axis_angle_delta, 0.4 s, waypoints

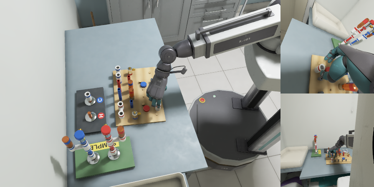R 536 282 904, 0 -1 -100, 27 96 -1, 36, tips 15 22 122, 24 73 123, 6 73 123, -8 32 78, -18 32 70. Base. Camera 535 835 1803, 9 -54 -84, -99 -13 -2

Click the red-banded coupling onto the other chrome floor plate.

position: 0.1 -0.1 -3.0; rotation: 0.58 -0.27 0.77 0.6; gripper: 3.7; thumb: 0.0 0.0 0.0; index: 0.0 -0.1 0.0; middle: 0.0 0.1 0.0; ring: 0.0 0.0 0.0; little: 0.1 0.0 0.0
base: 0.0 0.0 0.0
